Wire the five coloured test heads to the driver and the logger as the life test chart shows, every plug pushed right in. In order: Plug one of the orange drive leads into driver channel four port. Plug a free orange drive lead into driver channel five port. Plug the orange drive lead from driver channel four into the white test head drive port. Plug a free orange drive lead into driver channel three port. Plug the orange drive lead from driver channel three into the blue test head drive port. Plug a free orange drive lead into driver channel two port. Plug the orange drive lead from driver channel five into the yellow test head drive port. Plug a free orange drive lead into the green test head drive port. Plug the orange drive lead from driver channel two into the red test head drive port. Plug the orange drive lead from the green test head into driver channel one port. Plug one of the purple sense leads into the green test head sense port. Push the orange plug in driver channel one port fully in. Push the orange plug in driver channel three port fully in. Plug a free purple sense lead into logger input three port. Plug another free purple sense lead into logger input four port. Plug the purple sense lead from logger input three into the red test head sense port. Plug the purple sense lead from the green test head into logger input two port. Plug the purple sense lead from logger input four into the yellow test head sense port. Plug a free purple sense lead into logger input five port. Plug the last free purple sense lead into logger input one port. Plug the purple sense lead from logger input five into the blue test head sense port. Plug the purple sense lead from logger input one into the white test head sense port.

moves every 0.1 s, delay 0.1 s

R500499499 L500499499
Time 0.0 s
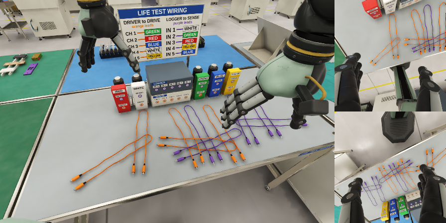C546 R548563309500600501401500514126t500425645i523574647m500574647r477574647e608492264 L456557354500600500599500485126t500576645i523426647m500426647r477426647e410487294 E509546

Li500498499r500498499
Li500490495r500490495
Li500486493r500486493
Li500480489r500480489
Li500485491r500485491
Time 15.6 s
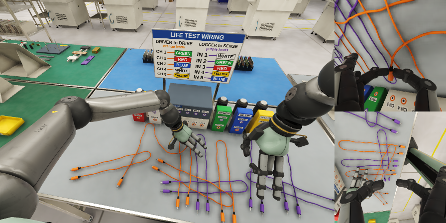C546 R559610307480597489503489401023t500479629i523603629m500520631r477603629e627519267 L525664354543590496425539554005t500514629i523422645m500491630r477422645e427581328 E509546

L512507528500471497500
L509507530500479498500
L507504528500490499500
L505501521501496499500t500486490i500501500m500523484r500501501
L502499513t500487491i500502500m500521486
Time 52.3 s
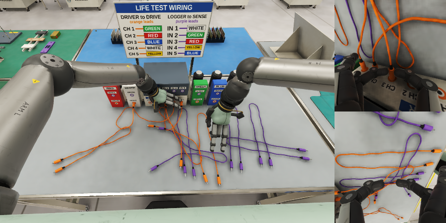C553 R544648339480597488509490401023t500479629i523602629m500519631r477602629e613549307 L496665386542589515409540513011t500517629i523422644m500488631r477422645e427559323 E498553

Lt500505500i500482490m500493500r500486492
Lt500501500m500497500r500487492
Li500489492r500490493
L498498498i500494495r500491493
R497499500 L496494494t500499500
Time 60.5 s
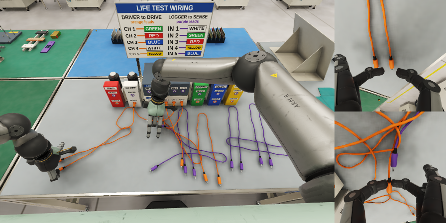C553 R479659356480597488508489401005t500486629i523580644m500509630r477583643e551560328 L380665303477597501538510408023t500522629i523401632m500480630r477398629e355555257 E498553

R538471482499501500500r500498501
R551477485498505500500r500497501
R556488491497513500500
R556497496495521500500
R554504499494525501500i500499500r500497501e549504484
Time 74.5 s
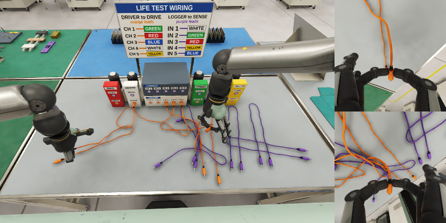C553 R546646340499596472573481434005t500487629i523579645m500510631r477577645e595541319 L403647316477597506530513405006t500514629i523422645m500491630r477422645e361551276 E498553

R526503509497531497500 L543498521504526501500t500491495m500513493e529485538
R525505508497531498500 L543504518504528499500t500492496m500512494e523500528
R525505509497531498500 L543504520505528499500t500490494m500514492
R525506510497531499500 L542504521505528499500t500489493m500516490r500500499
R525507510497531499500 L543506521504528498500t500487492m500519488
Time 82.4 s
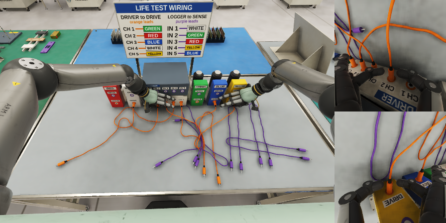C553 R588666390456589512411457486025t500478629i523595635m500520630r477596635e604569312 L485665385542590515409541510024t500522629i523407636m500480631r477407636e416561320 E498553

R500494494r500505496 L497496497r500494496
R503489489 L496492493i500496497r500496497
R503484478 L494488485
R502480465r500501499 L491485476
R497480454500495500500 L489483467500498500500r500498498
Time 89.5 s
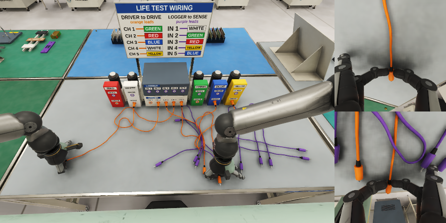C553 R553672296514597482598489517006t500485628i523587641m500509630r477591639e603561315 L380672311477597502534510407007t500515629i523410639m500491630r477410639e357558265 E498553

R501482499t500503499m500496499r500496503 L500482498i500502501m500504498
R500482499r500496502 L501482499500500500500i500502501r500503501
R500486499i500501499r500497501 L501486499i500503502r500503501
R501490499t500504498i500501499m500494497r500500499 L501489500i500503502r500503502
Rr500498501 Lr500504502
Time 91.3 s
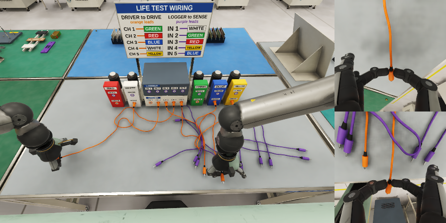C553 R553661296514597482598489517006t500485629i523588640m500509631r477581644e605555314 L380661311477597502535510407007t500515629i523415642m500490630r477419644e355555261 E498553

R497467517500502500500t500509495m500488493r500498501e503476498 L506476503i500503501r500502501
R495471529500509499500i500499500r500497501e499476500 L512472510t500492495i500504502m500511494r500502501e504491512
R495481537500517498500t500510494m500487492e492476503 L519472517500502500500t500491495i500505502m500513493
R495491535499525497500t500509495i500498501m500487493e490482505 L525480523501508501500i500505502m500512494r500502501
R496497528499530497500i500495503m500486492 L527490524502515501500t500492495m500511494e512489529
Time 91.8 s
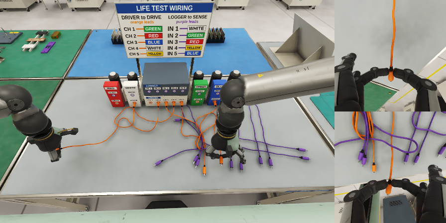C553 R550648311512597480599487498006t500486629i523588640m500509631r477578645e604542314 L386648317478597504532511406006t500514629i523420644m500491630r477421645e356551265 E498553

R497500524499531497500t500511493i500494503m500484490 L525495522503520501500e510491523
R497502521499531497500t500513492m500482488 L521498517504522501500t500491495m500513493e506496513
R497503520499532497500t500514491m500479486 L520501515504523500500t500492495m500512494
R496503521499532497500t500515490i500496502m500477484 L519503516504523500500t500490494m500514492
R496504522498532498500t500516488i500496502m500475481 L519505517504523499500t500489493m500516490
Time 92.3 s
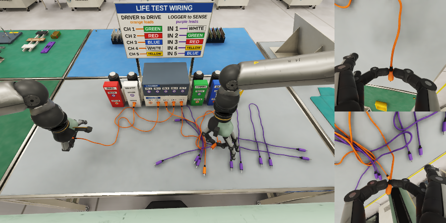C553 R548649323503596472579481442005t500486629i523582643m500509631r477578645e603543315 L399648328480596518493517402006t500514629i523422645m500491630r477422645e360548275 E498553

R497505521498531498500 L519505518504523499500t500487492m500519488
R498505521498531498500t500516489m500475480 L519506517504523499500t500486490m500521486
R497505521497531499500 L518506516504522498500t500484489m500523484
R497505521497531499500 L517505516504522498500m500524483
R497505521497532499500 L518506516504523498500
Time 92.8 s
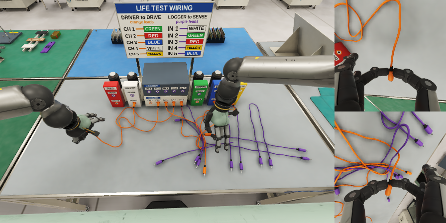C553 R545652336488594469532475409004t500487628i523578645m500508631r477578645e604549314 L409651339493595531453524415006t500514629i523422645m500491630r477423645e360551276 E498553

R497505521497531500500e503511499 L517506517504523497500
R497506521497532501500e505511497 L517506517504523497500
R497506521498532501500e507515495 L516506518503523497500
R498506520498532501500e508517494 L516507518503523497500t500485490m500522485
R498506521497532501500 L515507519503523496500t500487492i500501501m500518488r500501500
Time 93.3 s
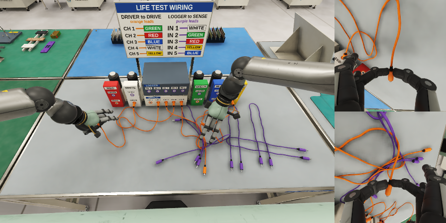C553 R543655348470593477474469409004t500487628i523578645m500508631r477578645e607556312 L419655349512593535423531445005t500514629i523422645m500491631r477423645e361554277 E498553

R497506521497531502500 L514508519502523496500t500486490m500521486
R497506520498531502500 L512509520502523496500t500487491m500520487
R497507520499532502500 L510510521502523496500t500488492m500518489
R498508520499532503500 L507510521502522496500t500492494i500502501m500512493r500501500
R498510521499532503500 L504511523501522496500t500491494i500501500e519504525
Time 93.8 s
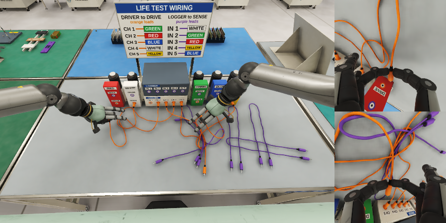C553 R541659360458590495428463441004t500487628i523578645m500508631r477578645e611564308 L426660361533590529409539484006t500514629i523423646m500491631r477424646e365556284 E498553

R499512524499529503500 L502509525500517497500t500490493m500515491r500499500e523503529
R499513529500526503500 L502507527501512498500t500488492i500499499m500517489
R498511531500516502500 L501505522501507499500
R498508528 L500502516t500492495i500501500m500511494r500501500
R499503520501501500500t500515491i500499500m500476482r500499501 L500500511i500500501r500501500
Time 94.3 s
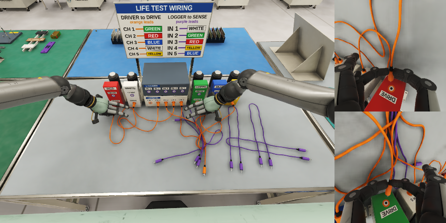C553 R539666376455588512412458477004t500487628i523578645m500508631r477578645e610572307 L427665373543588520410543506006t500514629i523423645m500491631r477423645e375559296 E498553

R500500511t500512493i500497501m500481487r500498501 L500499506i500499500
Rt500508496i500497501m500486492r500497502 L500498502r500499500
Rr500498501
R500499499i500501500r500500499 L500499499
Rr500501499
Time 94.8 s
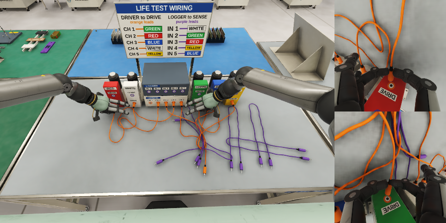C553 R539666381455588512412458477004t500486629i523575646m500508631r477575646e605573310 L427665376543588520410543506006t500514629i523423645m500491631r477423645e378560299 E498553

hold
hold
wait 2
L500499498
R500498499
hold
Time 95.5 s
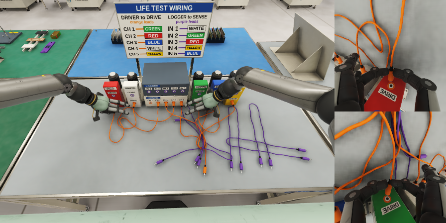C553 R539666381455588512412458477004t500486629i523577646m500508631r477576645e605573310 L427665376543588520410543506006t500514629i523423645m500491631r477423646e378560299 E498553

hold
hold
R499500501501498500500 L500499502498500500500
R499502503501497500500 L500500506496499500500
R498502505501496500500 L501500509496499500500
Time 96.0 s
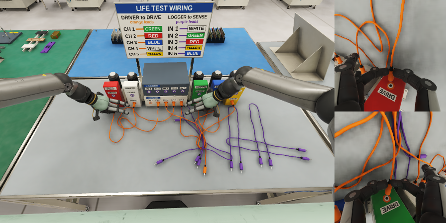C553 R539666381455588512412458475004t500486629i523577646m500508631r477576645e605573311 L427666377543588519410543505006t500514629i523423645m500491631r477423646e379560300 E498553

R499501506501497500500 L501499509496499500500
R500500506 L501499508
R500499504 L500499506500500501500
R500498503501500500500
R500498503 L500498500
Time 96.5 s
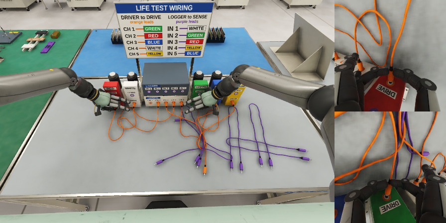C553 R539667384454588512413459472004t500486629i523577646m500508631r477576645e601573313 L427666381542589515410543502006t500514629i523423645m500491631r477423646e384561304 E498553

R501497502 L500499501
R502495501 L500499503
R502495502 L500499504
R501497504t500511494i500500499m500484489r500501500 L500498505
R500498506t500512492m500481487 L500498507502503501500t500490494m500514492
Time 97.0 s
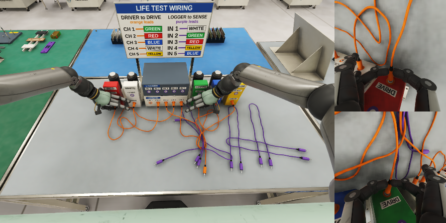C553 R539666386454588512413459472004t500486629i523577646m500508631r477577645e601572314 L427666383542589515409542502006t500514629i523423645m500491631r477423646e386561306 E498553

R499498508t500514491m500479485 L499498509504506501500t500489493m500516490
R500498510t500515490i500501500m500477483 L500497510503505501500t500487491m500519488
R500497512t500517489m500475481 L500497511t500486490m500521486
R500497511t500517488m500474479 L501497512t500484489m500523484
R499497510t500517488 L501497510t500484488m500524482
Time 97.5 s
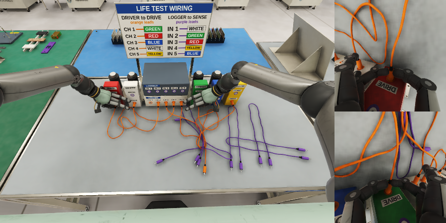C553 R539666389454588511413459472004t500487629i523578645m500509631r477578645e597572317 L426666386542590514409541509006t500514629i523423645m500491631r477423646e389561309 E498553

Rm500473479 L500496510t500484489m500525481
R500496509 L500496509
R500497506 L501497506
R500497502 L501497502
R500497499 L501497499
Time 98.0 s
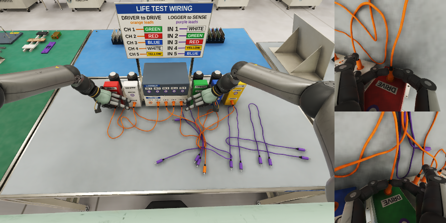C553 R539666389454588511413459472004t500487630i523578645m500509632r477578645e597573317 L426666386542590515409541509006t500514629i523423645m500491631r477423646e389562309 E498553

R500497497 L501497497
R500497497
hold
hold
Rt500516489i500502499m500476481r500502499 L501498498t500492495m500514492
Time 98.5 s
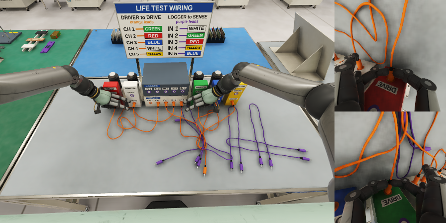C553 R539666387454588512413459472004t500487630i523578645m500508632r477578645e600572314 L426666384542590515409541509005t500514629i523423645m500491631r477423646e387561306 E498553

Rt500507494i500512494m500489490r500512494 Lt500500499m500501500
Rt500496498i500514492m500505497r500518490 Lt500501500m500499500
Rt500492500i500517490m500511499r500514491
R500499498t500491501i500513491m500512500r500512491 Lt500501500m500499500
Rt500494500i500512491m500509501r500509492
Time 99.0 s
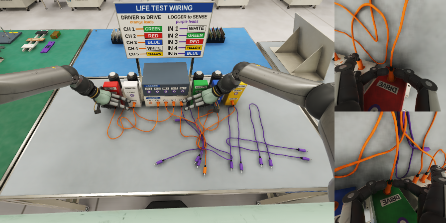C553 R539665387454588512413459472014t500482629i523594636m500514630r477593637e600572314 L427666384542589515409541509009t500516629i523423645m500489631r477423646e387561306 E498553

Rm500503500r500508493 Lt500505499i500498499m500495499r500498499
Rt500500499r500505496 Lt500509500i500487493m500490499r500487493
Lt500507499i500486492r500484491
Lt500503500i500486492m500495500r500484490
Lt500499500i500487491r500487491
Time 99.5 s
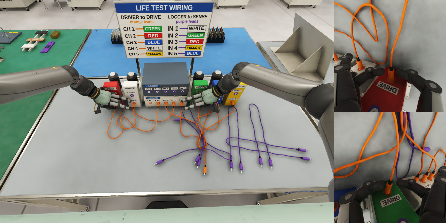C553 R539666387454588512413459472023t500479628i523602630m500520630r477603629e600572314 L427666384542589515409541509025t500523629i523411639m500481630r477411639e387561306 E498553

Li500489492r500490492
R501498498 L499496496i500492494r500493494
R502496497 L497491491
R502494495 L498485481i500498498
R502492492 L501481468r500499499e476483482
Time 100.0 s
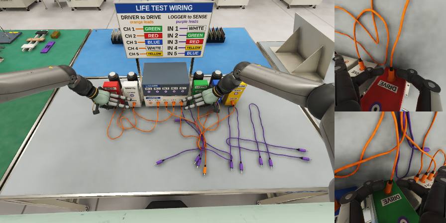C553 R540665387454588512413459472023t500479628i523602630m500520630r477603629e600572313 L426663381542590515409541509024t500522629i523399631m500480630r477398630e385559305 E498553

R504491489e508494497 L506482458500505500500
R505490487 L513485453500514500500
R505489484 L518490457500523501500i500497497
R504490480500500499500 L519495467500529502500
R504490477 L520497475500532503500i500498498m500501500
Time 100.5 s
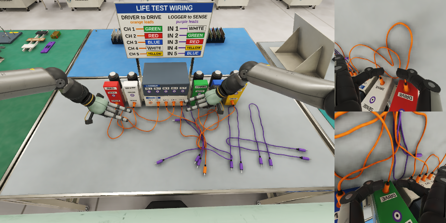C553 R542660381455588512413459472023t500479628i523602630m500520630r477603629e607569310 L432656360543590506414539532024t500522629i523399631m500480630r477398629e374551295 E498553

R503491473500499498500 L520497478500533502500t500497499i500499499m500505498r500502502e519495519
R502491471500499497500 L521497479501533502500t500499500i500498498m500501500r500499500e519500518
R501490470501500496500 L522497479502533502500t500498499i500498498m500503499r500500501
R503488472501500496500 L522497480501532501500t500495498i500501500m500507497r500505504
R506485474500499496500 L522498481501532501500t500499500i500496496m500499501r500501500e525498520
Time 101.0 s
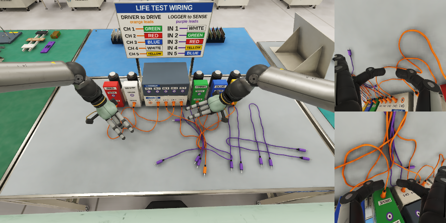C553 R543655366460590513411464471023t500479628i523602630m500520630r477603629e617566302 L443655348536592483448534578019t500520628i523401632m500483630r477397629e382547303 E498553

R509482478500499496500 L523498482502533501500i500497498r500498498
R510480480500500496500 L523499481502533501500t500502501i500495495r500496497
R511478482500500496500 L522498482503532501500r500496496
R512476484501499496500 L523498482503532500500r500496496
R513476485501500496500 L523498482502532500500r500497498e532497515
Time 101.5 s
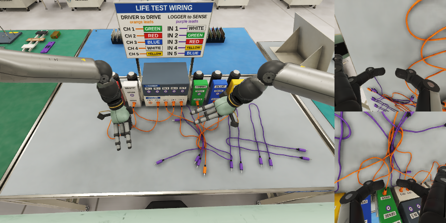C553 R548645355466593514409472470023t500479628i523602630m500520630r477603629e624561295 L455654338519594470504530595020t500519629i523399630m500482631r477400631e396544313 E498553

R513476487500500496500 L524499482502533500500e532500514
R512476488500500495500e505487494 L524499483502532499500
R513475489500500495500e505485493 L524499483502532498500
R513474490500499496500 L524499483502533498500
R514475490500500496500 L523499484502532499500
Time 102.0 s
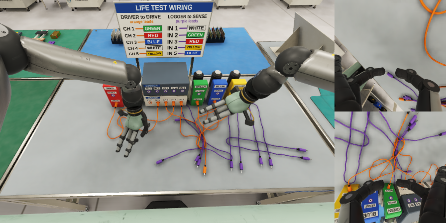C553 R556631348474595515407479470023t500479628i523602630m500520630r477603629e629553289 L468653328501595468560525576020t500520629i523398629m500482631r477398630e413540320 E498553

R513474491501500496500 L524498483501532498500
R514475491501500495500e503485494 L523499483501532498500
R513477490500500495500e502482495 L523500483501532498500
R513478490500500496500e502483493 L523501483501532497500
R513480491e503485490 L523502483500532497500
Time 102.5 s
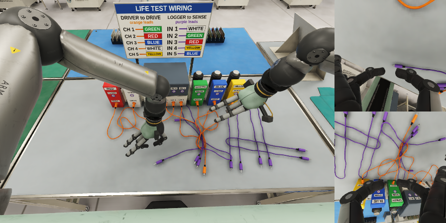C553 R564619344481597516406487469023t500479628i523602630m500520630r477603629e632546284 L481654320486596475594521527020t500520629i523398629m500482631r477399630e434537323 E498553

R512482491500499498500e505488489 L523501484500532498500
R512486492e504491490 L526502482500532498500
R510491493e503495492 L528504480500530497500e533510496
R507496494e502498494 L528508479500524498500e524524499
R503501496e501499497 L527512480499514499500e522528499
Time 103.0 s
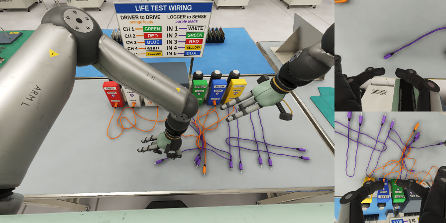C553 R571611340483597517406489469023t500479628i523602630m500520630r477603629e634540278 L495656311478596486593517469020t500520629i523398629m500482631r477399630e453536322 E498553

R501504498e500499499 L521514485500507499500e518526498
R500504499 L511512491e509521499
R499502499 L503508495e502515500
Le500506500
L499500499500500500500
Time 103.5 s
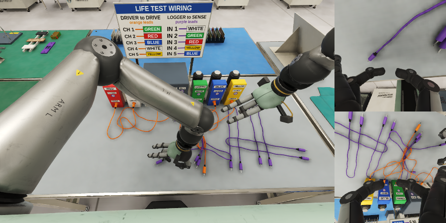C553 R572613339484597516406489469023t500479628i523602630m500520630r477603629e635540276 L503662305477597488590516460020t500520629i523398629m500482631r477399630e460548321 E498553

hold
hold
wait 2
R498499499 L498500500
hold
L498500499
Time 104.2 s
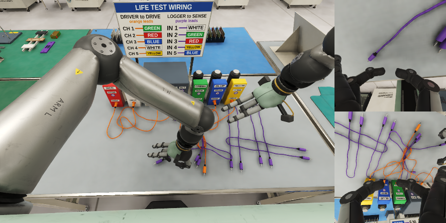C553 R572613340484597516406489469023t500479628i523602630m500520630r477603629e635540276 L503662305477597488590516460020t500520629i523398629m500482631r477399630e461548321 E498553

hold
hold
B500499500
B500493500
B500480500
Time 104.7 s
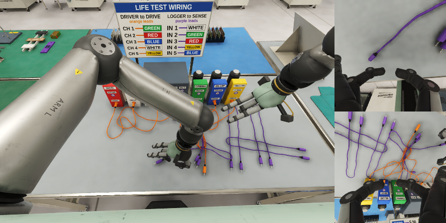C553 R572613340484597516406489469023t500479628i523602630m500520630r477603629e635540276 L503662305477597488590516460020t500520629i523398629m500482631r477399630e461548321 E498553

R501500499 B499467500
B499458500
B499452500
B499452500
B499455500
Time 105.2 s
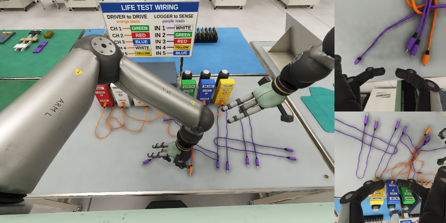C553 R572613340484597516406489469023t500479628i523602630m500520630r477603629e635540276 L503662305477597488590516460020t500520629i523398629m500482631r477399630e461548321 E498553

B499465500
B499476500
B500489500
hold
hold
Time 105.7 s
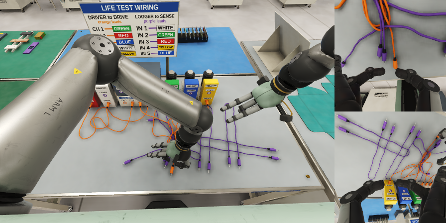C553 R571613340483597516406489469023t500479628i523602630m500520630r477603629e632540277 L501662305477597488590516460020t500520629i523398629m500482631r477399630e458547321 E498553

hold
hold
hold
hold
hold
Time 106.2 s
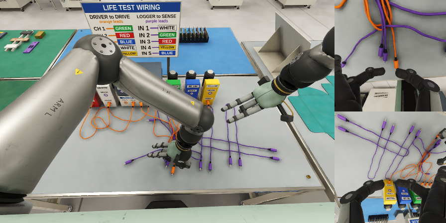C553 R572613340484597516406489469023t500479628i523602630m500520630r477603629e635540276 L503662305477597488590516460020t500520629i523398629m500482631r477399630e461548321 E498553

hold
hold
L500504496
L501510493
L501515493
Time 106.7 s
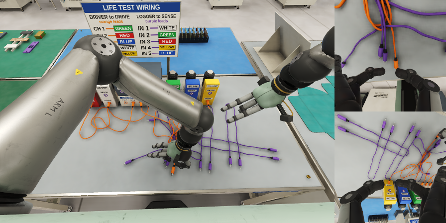C553 R572613340484597516406489469023t500479628i523602630m500520630r477603629e635540276 L503662305477597488590516460020t500520629i523398629m500482631r477399630e461548321 E498553

L500517495
L500517497
L499514499e499516499
L499510499e497518500
L499508499e497514500
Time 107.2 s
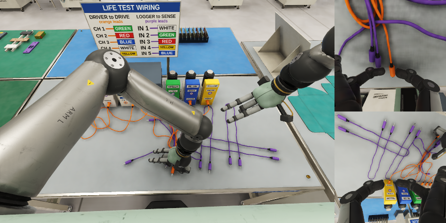C553 R572613340484597516406489469023t500479628i523602630m500520630r477603629e635540276 L503672303477597487590516460020t500520629i523398629m500482631r477399630e462556320 E498553

L499504498
Lt500498500m500500501
Lt500496501m500503502
Lt500496501
Lt500496501m500503502
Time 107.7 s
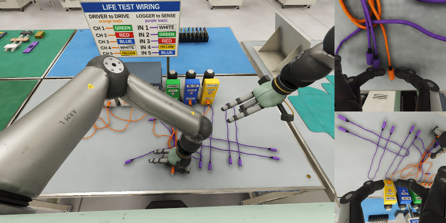C553 R572612340484597516406489469023t500479628i523602630m500520630r477603629e634540277 L504672303477597488590516460016t500518628i523398629m500484629r477399630e462558321 E498553

Lt500497501m500504501
Lt500497501m500504501
Lt500501500m500499500
Lt500499499i500501501m500504498r500500499
Lt500496497i500503503m500508495r500503503
